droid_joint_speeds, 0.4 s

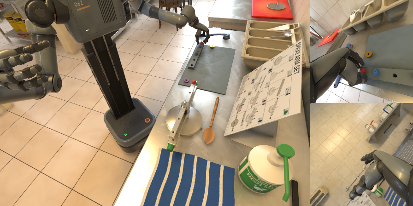R joints 15 23 32 107 -88 58 -143, 547 -280 1349, 30 95 11, 93 -32 18, 96, tips 17 -13 122, 29 106 123, 6 107 125, -18 107 121. L joints -45 30 24 122 14 -62 62, 264 593 904, 8 -5 -100, -40 -92 1, 32, tips 16 -23 123, 26 -71 124, 6 -71 124, -13 -40 66. Torso joints 746. Base. Camera 955 -247 1529, -56 33 -76, 59 80 -9

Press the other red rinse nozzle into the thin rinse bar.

[0.00, 0.00, 0.00, 0.00, 0.00, 0.00, 0.00, 0.00, 0.000, 0.000, 0.000, 0.000, 0.000, 0.000, 0.000, 0.000, 0.000, 0.000, 0.000, 0.000, 0.01, 0.00, -0.01, -0.01, 0.00, 0.00, 0.00, 0.78, 0.000, -0.014, 0.000, -0.001, 0.015, 0.000, 0.000, 0.016, 0.001, 0.000, 0.000, 0.000, 0.000, 0.000, 0.000, 0.000]
